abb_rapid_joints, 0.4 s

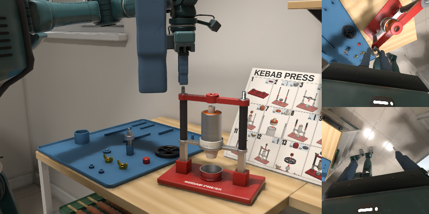R joints -19 122 32 112 -58 87 -144, 378 -325 383, 0 0 -100, 0 -100 0, 110. L joints 95 54 -88 102 -85 96 49, 458 258 274, -1 0 -100, 1 -100 0, 25. Torso joints 479. Base. Camera 376 -652 425, 3 97 -24, 100 -3 -2
T_ROB_R: MoveAbsJ [-19.1,122.3,32.5,111.7,-58.3,87.4,-144.5], vmax, fine, tool0;
T_ROB_R: g_MoveTo 110.0;
T_ROB_L: MoveAbsJ [94.9,54.1,-87.7,102.4,-85.4,95.6,48.9], vmax, fine, tool0;
T_ROB_L: g_MoveTo 24.8;
Set_torso [479.1];
Set_base [0.0,0.0,0.0];

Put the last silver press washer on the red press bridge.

T_ROB_L: MoveAbsJ [94.1,54.5,-88.0,103.0,-86.1,94.8,49.0], vmax, fine, tool0;
T_ROB_L: g_MoveTo 15.3;
